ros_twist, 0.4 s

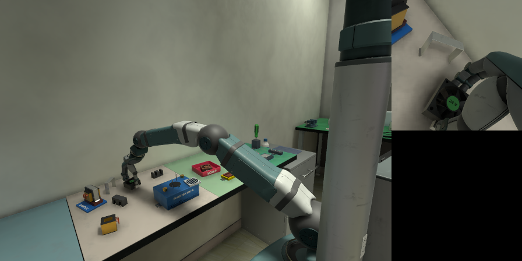R 738 296 44, -7 -1 -100, 93 36 -7, 51, tips 13 13 125, 24 79 125, 6 80 125. Camera -162 460 469, 84 -50 -22, -52 -85 -5

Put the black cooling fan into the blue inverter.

twist: {linear: {x: -0.039, y: -0.032, z: 0.133}, angular: {x: 0.02, y: 0.00, z: -0.04}}
gripper: {position: 0.037}
thumb: {thumb_x: 0.000, thumb_y: 0.000, thumb_z: 0.000}
index: {index_x: 0.000, index_y: 0.000, index_z: 0.000}
middle: {middle_x: 0.000, middle_y: 0.000, middle_z: 0.000}
